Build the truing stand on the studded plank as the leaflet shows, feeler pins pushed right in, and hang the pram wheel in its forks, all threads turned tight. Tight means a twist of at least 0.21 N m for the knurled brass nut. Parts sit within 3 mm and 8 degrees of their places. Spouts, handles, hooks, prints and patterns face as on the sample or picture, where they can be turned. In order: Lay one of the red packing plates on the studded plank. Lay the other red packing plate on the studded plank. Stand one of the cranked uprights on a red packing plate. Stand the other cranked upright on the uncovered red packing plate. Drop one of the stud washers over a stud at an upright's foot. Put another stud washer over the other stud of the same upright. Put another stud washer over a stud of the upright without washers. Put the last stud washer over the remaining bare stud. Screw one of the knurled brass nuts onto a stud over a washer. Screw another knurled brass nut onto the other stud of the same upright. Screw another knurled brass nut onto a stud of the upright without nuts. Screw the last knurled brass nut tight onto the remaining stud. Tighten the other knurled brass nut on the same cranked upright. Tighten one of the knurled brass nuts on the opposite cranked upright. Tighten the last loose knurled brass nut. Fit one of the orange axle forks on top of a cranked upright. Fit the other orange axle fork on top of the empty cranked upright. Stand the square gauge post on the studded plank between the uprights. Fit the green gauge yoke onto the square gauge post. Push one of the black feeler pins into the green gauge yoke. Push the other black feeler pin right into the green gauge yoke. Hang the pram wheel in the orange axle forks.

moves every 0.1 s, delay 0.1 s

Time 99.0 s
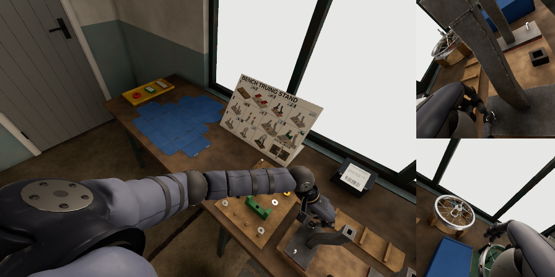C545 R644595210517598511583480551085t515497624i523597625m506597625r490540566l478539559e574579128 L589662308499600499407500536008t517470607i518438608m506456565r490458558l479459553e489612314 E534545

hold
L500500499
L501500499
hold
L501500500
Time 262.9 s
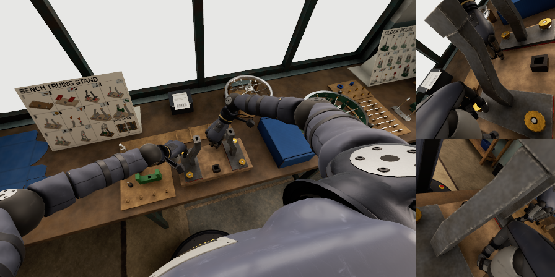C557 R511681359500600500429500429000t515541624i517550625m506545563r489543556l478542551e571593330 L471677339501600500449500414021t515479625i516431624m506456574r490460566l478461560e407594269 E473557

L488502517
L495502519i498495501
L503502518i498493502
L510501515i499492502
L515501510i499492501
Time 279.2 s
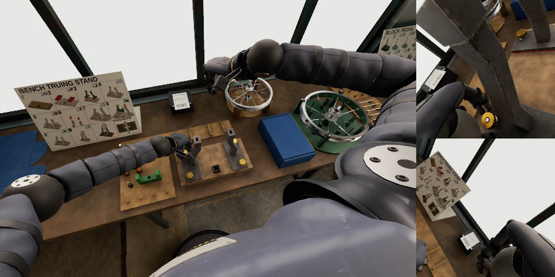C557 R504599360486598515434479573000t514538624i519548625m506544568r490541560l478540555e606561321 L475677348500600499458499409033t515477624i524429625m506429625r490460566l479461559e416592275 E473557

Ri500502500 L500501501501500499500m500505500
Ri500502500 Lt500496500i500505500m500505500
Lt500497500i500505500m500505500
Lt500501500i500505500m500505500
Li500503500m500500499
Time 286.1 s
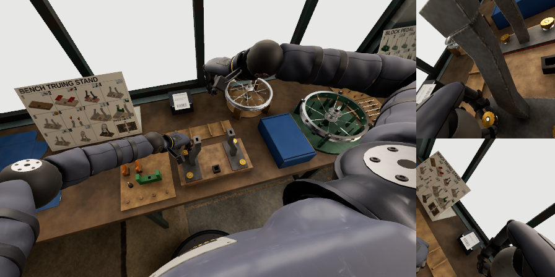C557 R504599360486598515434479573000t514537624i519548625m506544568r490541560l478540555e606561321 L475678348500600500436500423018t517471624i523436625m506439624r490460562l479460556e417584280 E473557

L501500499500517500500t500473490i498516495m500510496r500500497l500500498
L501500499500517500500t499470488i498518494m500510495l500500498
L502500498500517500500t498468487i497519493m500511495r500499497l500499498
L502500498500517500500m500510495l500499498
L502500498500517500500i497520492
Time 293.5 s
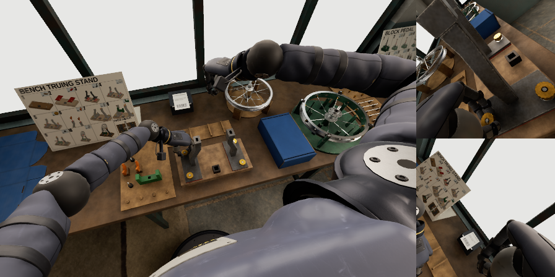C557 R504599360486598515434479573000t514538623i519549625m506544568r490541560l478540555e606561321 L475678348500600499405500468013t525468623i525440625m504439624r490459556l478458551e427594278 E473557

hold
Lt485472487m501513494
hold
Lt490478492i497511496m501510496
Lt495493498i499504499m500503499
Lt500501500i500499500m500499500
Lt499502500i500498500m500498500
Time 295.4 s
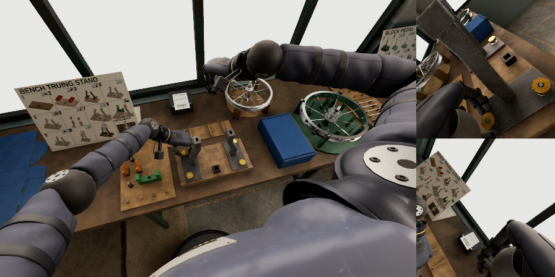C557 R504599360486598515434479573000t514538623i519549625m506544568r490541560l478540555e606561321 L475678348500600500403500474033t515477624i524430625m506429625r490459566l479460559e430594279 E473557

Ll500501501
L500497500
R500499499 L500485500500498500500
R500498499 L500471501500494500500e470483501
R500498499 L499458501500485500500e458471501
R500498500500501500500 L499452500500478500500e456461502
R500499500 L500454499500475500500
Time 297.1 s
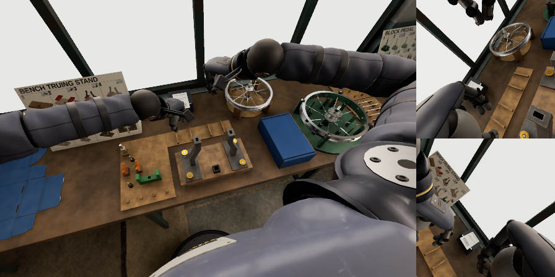C557 R504599360486598515435479573000t514538623i519549625m506544568r490541560l478540555e606561321 L475628351500600500477500403033t515477624i524430625m506429625r490460566l478461559e405560281 E473557

L506497478499472500500e511503506
L507505472499472500500e515509507
L507509471500472500500e517513507
L508513472500472500500e519516507
L507515473499472500500e522518507
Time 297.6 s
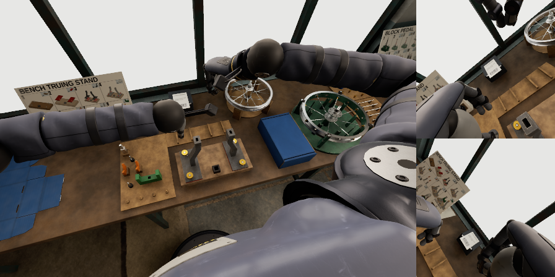C557 R504599360486598515435479573000t514538623i519549625m506544568r490541560l478540555e606561321 L478626340501600500528500404033t515477624i524430625m506429625r490460566l478461559e411562284 E473557

L507518474499472500500e524528504
Rt501504499 L506522476499472501500e524544497
L505525479499472501500e526551492
L504529482499472500500e526545490
Ri499501500 L503532486500472500500
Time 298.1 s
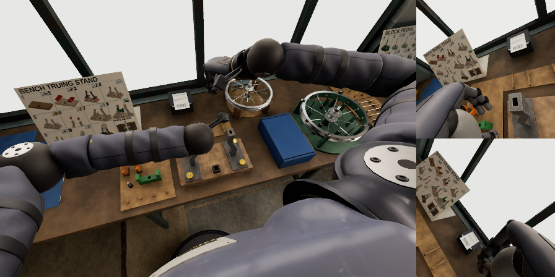C557 R504599360486598515435479573000t514538623i519549625m506544568r490541560l478540555e606561321 L481636327501600500572500430033t515477624i524430625m506429625r490460566l478461559e423580284 E473557

L503534490500472500500
L502537493500472500500
Ri500501500 L501540496500472500500
L501544497500473500500e530521491
Rt500503499 L500545498500474500500
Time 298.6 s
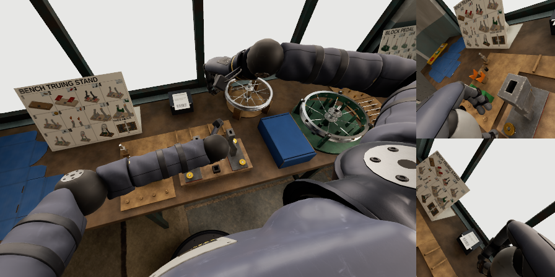C557 R504599360486598515435479573000t514538624i518549625m506544568r490541560l478540555e606561321 L482655322501600500597499475033t515477624i524430625m506429625r490460566l478461559e437597278 E473557

L500532499500483500500
L500513500500493500500
Ri500502500
Ri500502500
Ri500502500
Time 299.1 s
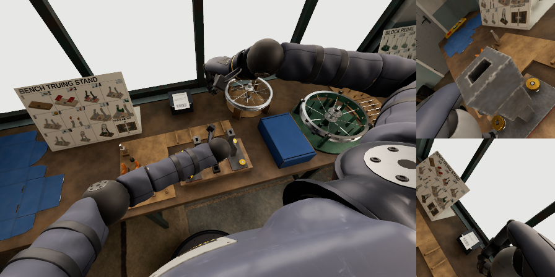C557 R504599360486598515435479573000t514538624i518549625m506544568r490541560l478540555e606561321 L483668322500600500600500501033t515477624i524430625m506429625r490460566l478461559e446602276 E473557

Ri500502500 L499500500
Ri500502500
R501500500i500502500 L499500500
Ri500502500
Ri500502500
Ri500502500
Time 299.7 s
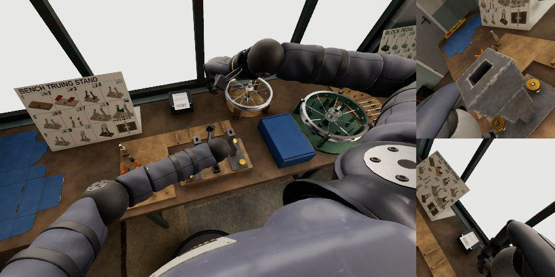C557 R504599360486598515435479573000t514538624i518549625m506544568r490541560l478540555e606561321 L482668322500600500600500501033t515477624i524430625m506429625r490460566l478461559e446602276 E473557

Ri500502500
Ri500502500 L500501500501501500500
R499500499i500502500 L500507498506503500500e495508493
R499500499500499500500i500502500 L500514497511506500500e492516486
Ri500502500 L500521497512507500500e494519482
Ri500502500 L500523498509505500500e499518482
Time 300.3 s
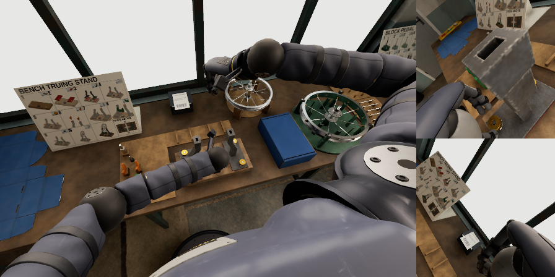C557 R504599360486598515435479573000t514538624i519549625m506544568r490541560l478540555e606561321 L482672321501599511600500495033t515477624i524430625m506429625r490460566l478461559e444605273 E473557

Ri500502500 L500515498505502500500
Ri500502500 L500506499
R500500500i500502500
Ri500502500
Ri500502500
Ri500502500
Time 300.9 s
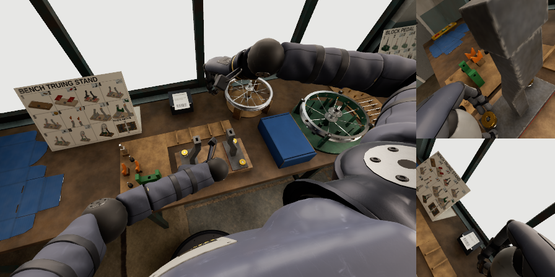C557 R504599360486598515434479573000t514538624i519549625m506544568r490541560l478540555e606561321 L482677321501599517600500492033t515477624i524430625m506429625r490460566l478461559e444610268 E473557

Ri500502500 Lt500496500i500505500m500504500
Ri500502500 L499500501500501499500e499502497
Ri500502500 Lt500496500i500505500m500504500e499503496
Ri500502500 Lt500497500i500505500m500504500
Ri500502500 L500500500t500497500i500505500m500504500
Ri500502500 Lt499501500i500501500m500504500
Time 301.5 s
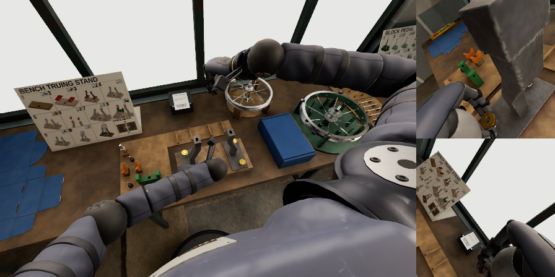C557 R504599360486598515434479573000t514538624i519549625m506544568r490541560l478540555e606561321 L482678321502599517600499491023t516473624i524435626m506434625r490460566l478461559e443611267 E473557

Ri500502500 L500500500500505500500t500495499i499504499m500502499e496503496
Ri500502500 L500500500500513500500t501482495i498509497m500507497r500500498l500499498e490508490
Ri500502500 L499500500500520500500t502475492i498513496m500510496r500500497l501500497e484510486
Ri500502500 L499500500500523500500t502477492l501499497e480508486
Ri500502500 L498500500501525500500t502477492i498513496m499510496r500500497l501499498e477506487
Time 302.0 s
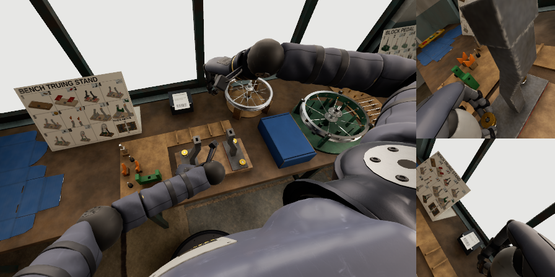C557 R504599360486598515434479573000t514538623i519549625m506544568r490541560l478540555e606561321 L482677322505599516597499474019t516471624i523437625m506436625r490459564l479461558e440613264 E473557

Ri500502500 L498500500501526500500t502475491i498513495m499511495r500500497l501500498e475504487
L498500500500526500500t502473490i498514495m500512495r500500497l500500498
L498500500500525500500t502470488i498516494m500513494r500500497l500500498
L498499500500524500500t502469487l500500498
L498499501500522500500r500499497l500499498
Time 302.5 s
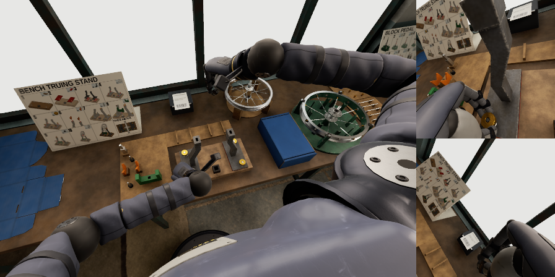C557 R504599360486598515434479573000t514538623i519549625m506544568r490541560l478540555e606561321 L482678322512599512575500434018t516471624i524438625m506437624r490460560l479460554e427614259 E473557

L498499501500517499500l500499498
hold
Lr499499499l500499499
hold
hold
Lt501484495i498508497m500507497
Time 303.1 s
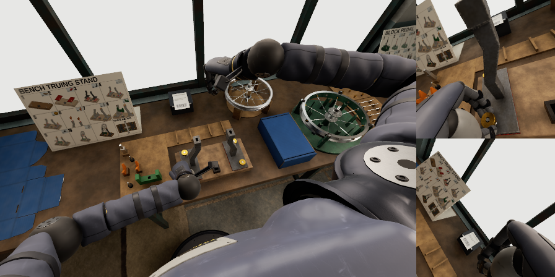C557 R504599360486598515435479573000t514538623i519549625m506544568r490541560l478540555e606561321 L482678322515598509557499418018t516470624i524438625m506437624r490458557l478458551e420611258 E473557

Lt500499500i500501500m500501500r501500500
Lt500501500i500499500m500499500
Lt500502500i500497500m500497500
L500500500t500502500i500496500m500496500
Lt499504499i500492500m500494500r499501502l500501502
Lt499504500i500494500r499501504l500501503
Lt499502500l500501503
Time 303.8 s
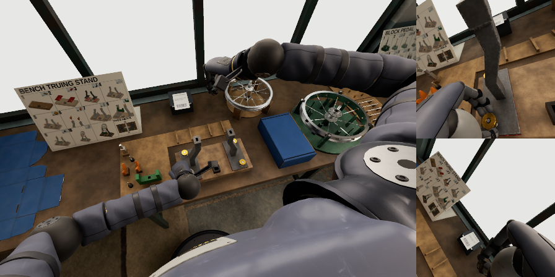C557 R504599360486598515434479573000t514538623i519549625m506544568r490541560l478540555e606561321 L482677322515598509557499418028t516476624i525433626m506432625r491459557l478459552e420611259 E473557

Li499499500r500501506l501502504
Lm500500501
Lr500500504l501501503
Lr500500502
Ll500500502e499495506
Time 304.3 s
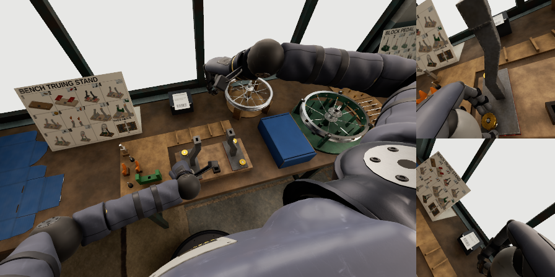C557 R504599360486598515434479573000t514538623i519549625m506544568r490541560l478540555e606561321 L482678322515598509557499418034t515478624i524429626m506429625r490460565l479461557e420611259 E473557

Lr500500501e497490512
Le497487515
L500500500500496501500l500500501
L500499500500486501500
L501499499500476501500
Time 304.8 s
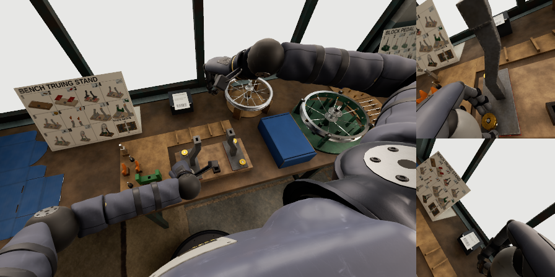C557 R504599360486598515434479573000t514538623i519549625m506544568r490541560l478540555e607561321 L482677322514599510559500419033t515478624i524429626m506430626r490460566l479461559e420608263 E473557

L501500498500471501500
L501500499501469500500e536517492
L501500500500467500500
L501501499500468500500
L501500499500471501500e532501505
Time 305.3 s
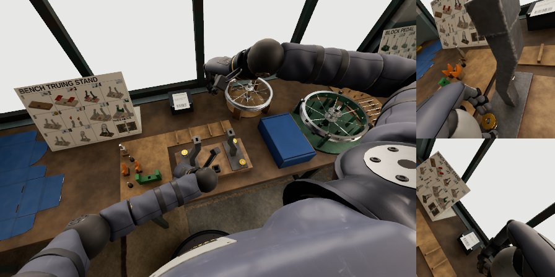C557 R504599360486598515434479573000t514538623i519549625m506544568r490541560l478540555e606561321 L482677322507599516591500459033t515478624i523429626m506430626r490460566l478461560e436615260 E473557

L500500499500477501500e523495509
L500499500500487500500
L500500500
Ri500502500
hold
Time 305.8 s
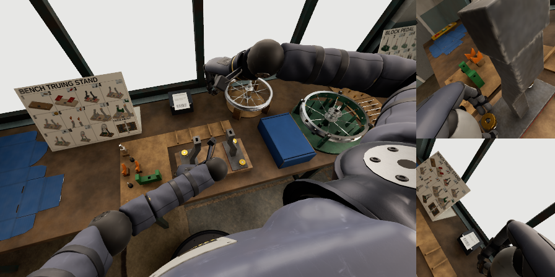C557 R504599360486598515434479573000t514538623i519549625m506544568r490541560l478540555e606561321 L482678322501599517600500492033t515478624i523429626m506430626r490460566l478461560e446615262 E473557

Lt500495500i500505500m500506500
L501501500500501500500
Lt500495500i500506500m500506500
Lt499496500i500506500m500506500
Lt499499500i500506500m500501500
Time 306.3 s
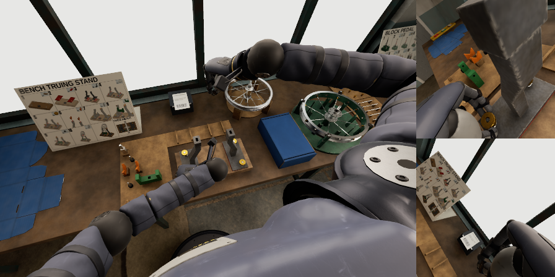C557 R504599360486598515434479573000t514538623i519549625m506544568r490541560l478540555e606561321 L482678322501599517600500491024t516473624i524434626m506435626r490460566l478461560e446615262 E473557

Li500501500m500502499
L501500500500504500500t501488497i499505498m500507497r500500499l500500499
L500500500500511500500t502476492i498510496m499513495r500500497l501500497
L500500500501518500500t503471489i498514495m499516493
L499500500501523499500i498514495r500500497l501499497
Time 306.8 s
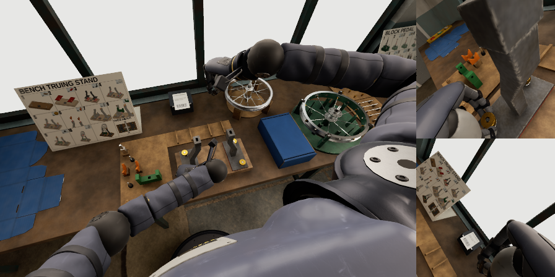C557 R504599360486598515434479573000t514538623i519549625m506544568r490541560l478540555e606561321 L482678322502599517599500484019t516471624i523437625m506436626r490460565l479461558e444615262 E473557

L499499500500525499500t501472489i498515495m500516493r500500497l501499497e474502493
L499499500500526500500r500500497
L499499501500526500500i498514495r500500497l500500498
L499499501500526500500
L499499501500524500500r500499497l500500498
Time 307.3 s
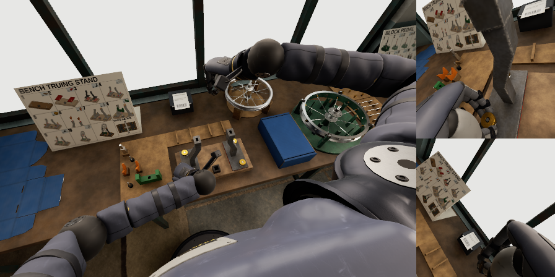C557 R504599360486598515434479573000t514538623i519549625m506544568r490541560l478540555e606561321 L482678322510599514582500442018t517471624i524438625m506437625r490460560l479460554e430615259 E473557

L499499501500523499500t501468486i497515494m499516492l500499498e475489502
L499499501500518499500t501467486
L499499500500510500500r500499498l500499499
L499499500i498516494l500499499
hold
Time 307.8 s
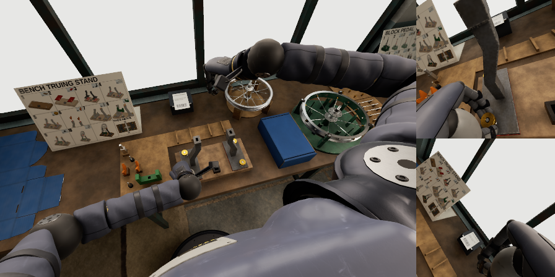C557 R504599360486598515434479573000t514538623i519549625m506544568r490541560l478540555e607561321 L482678322514599510557500418018t518471624i523438625m505438625r490459557l479459552e420610260 E473557

Lt499468486m501515493r499498499
hold
Lt498472489i498514495m500513494
Lt499488497i499506498m499506498r500501500
Lt500501500i500499500m499500500
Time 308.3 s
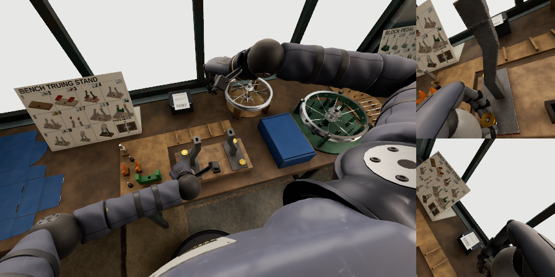C557 R504599360486598515434479573000t514538623i519549625m506544568r490541560l478540555e606561321 L482678322514599510557500418018t518471624i523438625m505438625r490457556l478458551e420610260 E473557

Lt500502500i500498500m500498500
Lt500502500i500497500m500497500
Lt500503500i500496500m500496500
Lt499505500i500494500m500494500r500500503l500501503
Lt498504500i500495500m501495500r500501503
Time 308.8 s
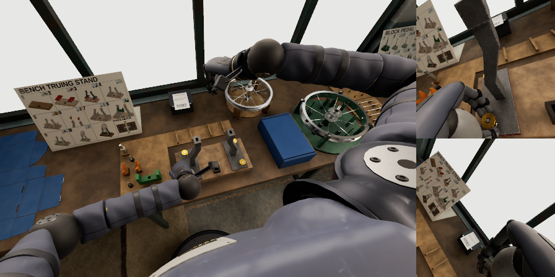C557 R504599360486598515434479573000t514538623i519549625m506544568r490541560l478540555e606561321 L482678322514599510557500418027t518475625i523434625m505434625r490458556l478458551e420610260 E473557

Lt498501500r500501507l501502506
Rt501504499
Lt499499500i500499500m501499500l500500503
Lr500500502l500500502
Lr500500502l500500502
Lr500500502e499495505
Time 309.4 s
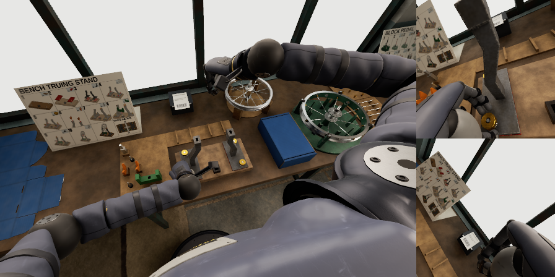C557 R504599360486598515434479573000t514538623i519549625m506544568r490541560l478540555e606561321 L482678322514599510557500418033t516477625i523429625m506429625r490459564l478460558e420610260 E473557

Le498490511
Le498487514
L501499500500493500500
L501499500500482499500
L501500499500474499500
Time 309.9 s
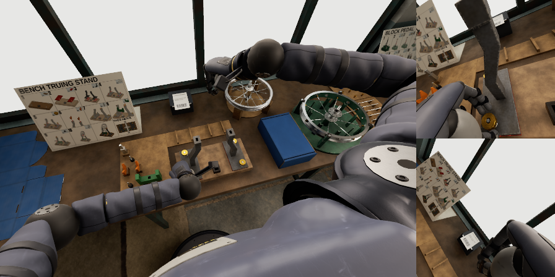C557 R504599360486598515434479573000t514538623i519549625m506544568r490541560l478540555e607561321 L482678322514598510560500420033t516477625i523429625m506429625r490459566l478461559e420607264 E473557

L501499499501470500500
L501499499500468501500e537518491
L501500499500467501500
Ri500501500 L501501499500468500500
L501500500500471500500e530499507
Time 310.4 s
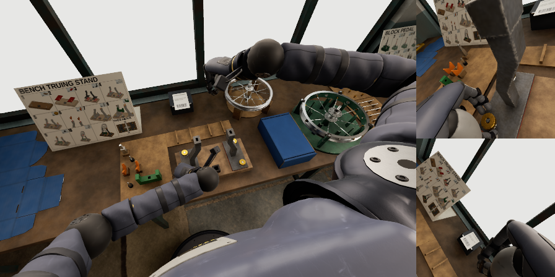C557 R504599360486598515434479573000t514538623i519549625m506544568r490541560l478540555e606561321 L482677322507598516593500462033t516477625i523429625m506429625r490459566l478461559e437615260 E473557

L500500499500480501500e519494510
Rt500503499 L500499500500491501500
hold
hold
Lt499498500m500501500
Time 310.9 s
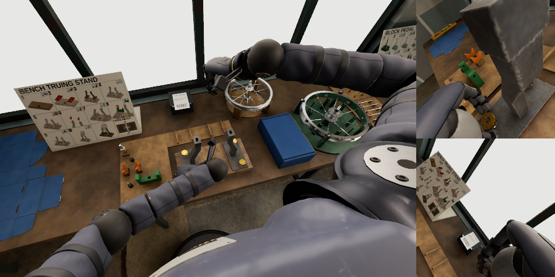C557 R504599360486598515434479573000t514538623i519549625m506544568r490541560l478540555e606561321 L482678322501598518600500492033t516477625i523429625m506429625r490459566l478461559e446614263 E473557

L500501500t499494500i500505500m500505500
L500501500499501500500
Lt500494500i500505500m500505500
Lt500499500i500505500m500505500
Li500505500m500505500
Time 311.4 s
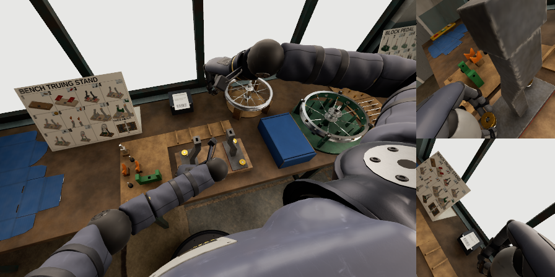C557 R504599360486598515434479573000t514538623i519549625m506544568r490541560l478540555e606561321 L482678322501599517600500491024t515472625i523434625m506434625r490459566l478461559e446614263 E473557

L499500500500501500500t500500499i500503500m500500499
L500500500500509499500t501484495i499504498m500505497r500500499l501500499
L500500500500517499500t503471490i499510496m499511495r500500497l501500497
L499500500500522500500t503469488i498513495m499514494
L498500500500524500500t502469488i498514495m499514494r500500497l501500497e476502493
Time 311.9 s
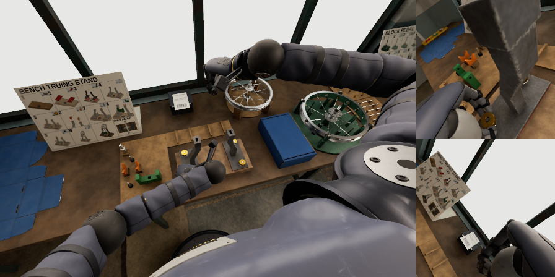C557 R504599360486598515434479573000t514538623i519549625m506544568r490541560l478540555e606561321 L482678321504599516598499479019t516471624i523437625m506436625r490459564l479461558e441615262 E473557

L498499500500526500500t501467486i498515495m500515494r500500497
Ri500502500 L498499501501526500500t500467486l500500498
L498499501501526500500r500500497l500500498
L499499501500525499500t498466485l500500498
L499499502500524499500
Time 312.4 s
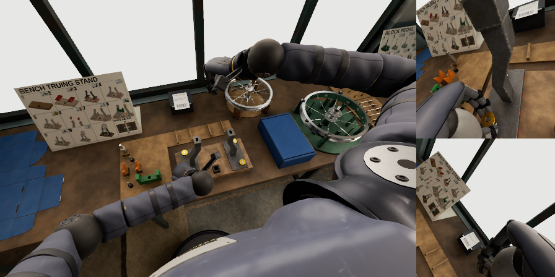C557 R504599360486598515434479573000t514538623i519549625m506544568r490541560l478540555e606561321 L482678321511599513578500438018t519470624i524437625m507438625r490460560l479460554e428613260 E473557

L499499502500521500500t496467485i497515494m499513494r500499498l500499498e478489503
L500499501500513500500
L500499501
Lt494467486m500512495r500499499l500499499
hold
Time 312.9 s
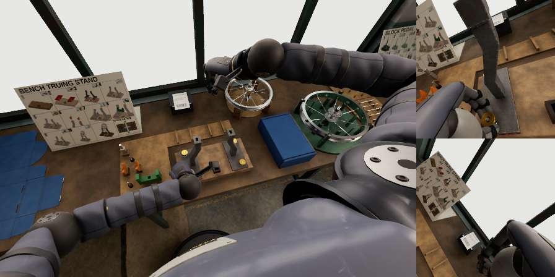C557 R504599360486598515434479573000t514538623i519549625m506544568r490541560l478540555e606561321 L482678321514599509558499418018t521470624i523437625m506438624r490459557l478460552e420610260 E473557

Lt495475490i499512496m500509496
Lt497491498i500504499m500503499
Lt500501500i500499500m500499500r500501501l500501501
Lt500502500i500498500m500498500
Lt500502499i500496500m500497500
Lt500503499i500496500m500496500
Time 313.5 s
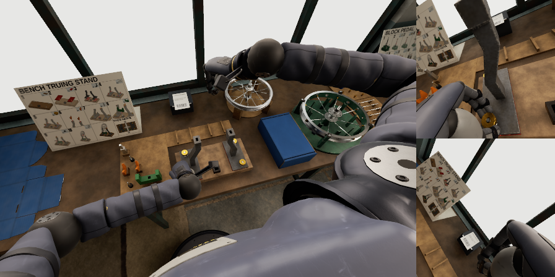C557 R504599360486598515434479573000t514538623i519549625m506544568r490541560l478540555e606561321 L482678322514599509558499418022t521473625i523435625m506437625r490459557l478459552e420610261 E473557

Lt497505499i500495500m500493500r500500503l500500502
Lt495504500r500501504l501500503
Lt495502500
Lm501499501l501502503
Lr500500502l501502503
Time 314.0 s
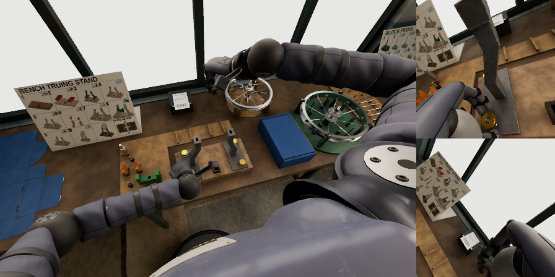C557 R504599360486598515434479573000t514538623i519549625m506544568r490541560l478540555e606561321 L482677322514599509557499418034t517478624i523430625m506429625r491460561l479460555e420610261 E473557

Lt499499500e498494506
L500500500r500500502l500500502e498488512
Lr500500502e499487514
L500500500501491500500
L500499500501480500500r500500502l500499501
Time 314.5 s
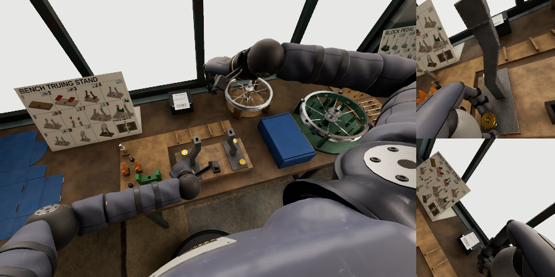C557 R504599360486598515434479573000t514538623i519549625m506544568r490541560l478540555e606561321 L482678322514599509557499418033t515477624i523430625m507429625r491460564l479462558e419606264 E473557

L501499499500473500500
L502499499500470500500
L502500499500468500500e538518490
L501500500500468501500
L500501499500469501500
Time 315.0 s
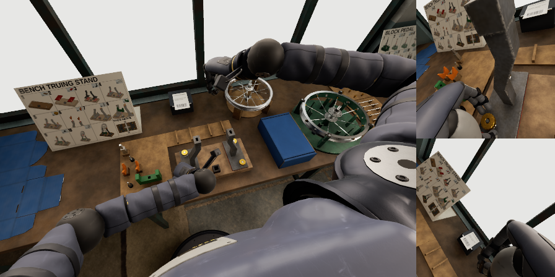C557 R504599360486598515434479573000t514538623i519549625m506544568r490541560l478540555e606561321 L482677322509598516588500453033t515477624i523429625m507429625r491460566l479461559e433613262 E473557

L501500499500472500500e529501504
L501500499500482500500
hold
hold
hold
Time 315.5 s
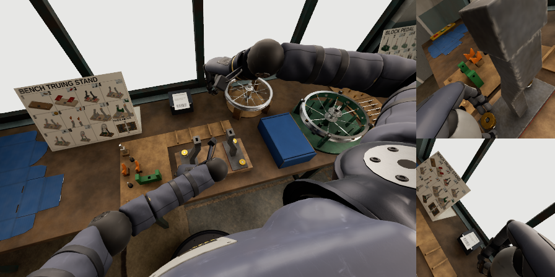C557 R504599360486598515434479573000t514538623i519549625m506544568r490541560l478540555e606561321 L482677322501598518600500491033t515477624i523429625m507429625r491460566l479461559e446615262 E473557

L500500500500500500500t500496501i500504501m500505500
hold
Lt500496500i500505500m500506500
L500501499t500494500i500507500m500506500
Ri500502500 Li500506500m500501500
